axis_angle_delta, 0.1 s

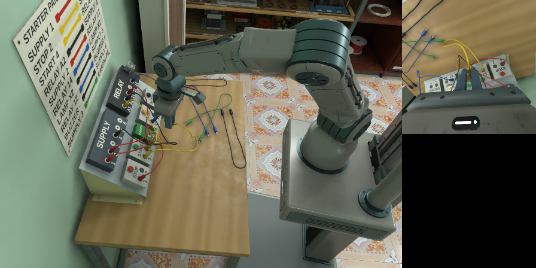R 543 60 997, 3 -1 -100, 13 99 -1, 10. Base. Camera 366 653 1692, 9 -63 -77, -98 -20 6

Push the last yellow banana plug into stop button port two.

position: 1.2 5.2 -0.7; rotation: 0.05 0.47 0.88 8.5; gripper: 0.0
base: 0.0 0.0 0.0
